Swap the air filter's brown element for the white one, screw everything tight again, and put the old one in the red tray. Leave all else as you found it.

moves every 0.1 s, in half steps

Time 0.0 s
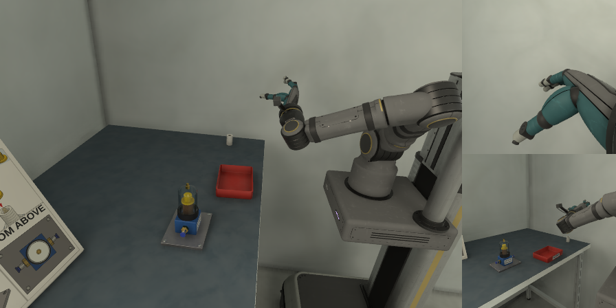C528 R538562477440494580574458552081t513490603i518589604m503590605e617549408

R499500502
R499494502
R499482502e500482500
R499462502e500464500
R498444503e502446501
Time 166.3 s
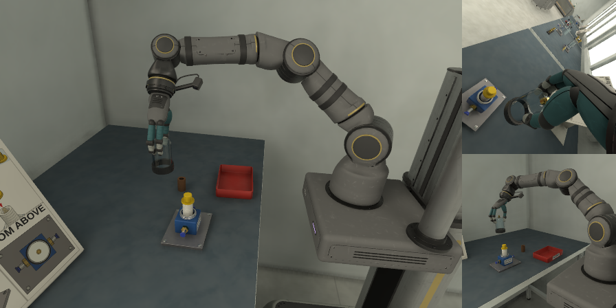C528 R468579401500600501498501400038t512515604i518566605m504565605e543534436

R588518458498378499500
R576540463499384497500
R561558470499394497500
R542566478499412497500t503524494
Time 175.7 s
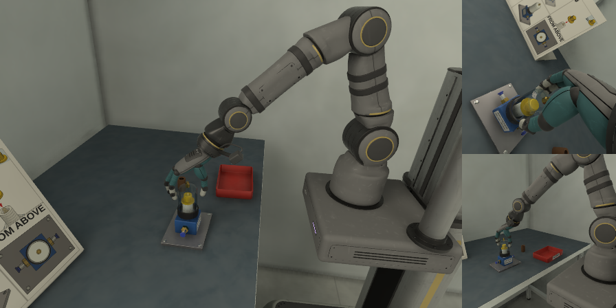C528 R482606394501600501403502475053t513506604i518572605m503572605e569514415

R496496502496420502500
R496494500495416502500
R496492500495400502500
R496492500495382502500
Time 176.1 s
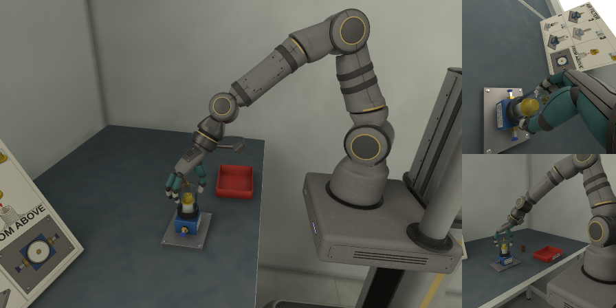C528 R482606394501600502426502433053t513506604i518572605m503572605e565516427

R497492501496368500500
R498494503496360500500
R500496504497358498500
R500498504497358498500
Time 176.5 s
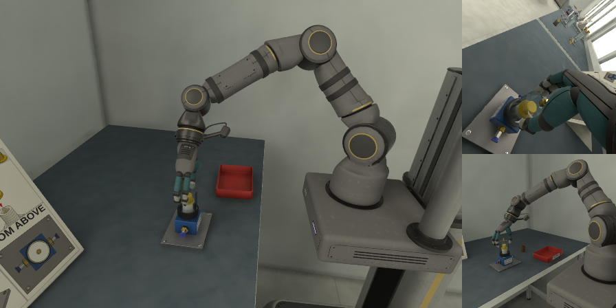C528 R482605394499600501491501400053t513506604i518572605m503572605e553527439

R500500504498358499500
R500502504499360497500t500502500i500498500m500498500
R502502505499378497500t500508500i500492500m500492500
R502502505500400496500t500512500i500488500m500489500
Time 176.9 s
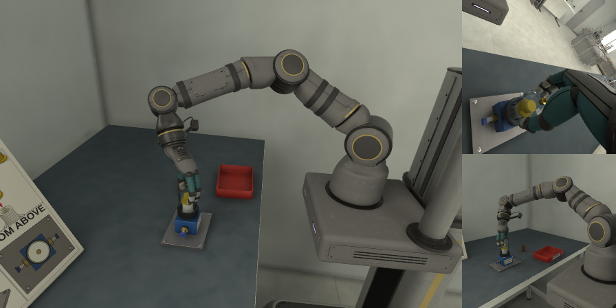C528 R481605394499600500559500419046t513510605i518568605m503568605e538541437

R502500504501436498500t500506500i500496500m500498500
Rt501514498i500493499m501498499
Rt501523495i500488497m501496498
R502498501501498498500t501525494i500486497m501493498
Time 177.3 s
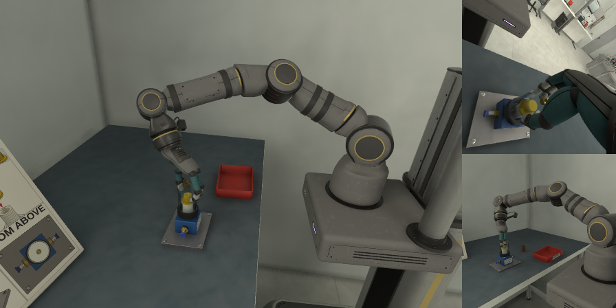C528 R482605394499600500575500433039t513513604i518565605m504565605e534547432

R500498500501514498500t501527493i499483496m500491498
R501498498500532500500
R501498498500566500500m500491498
R501498498500600500500
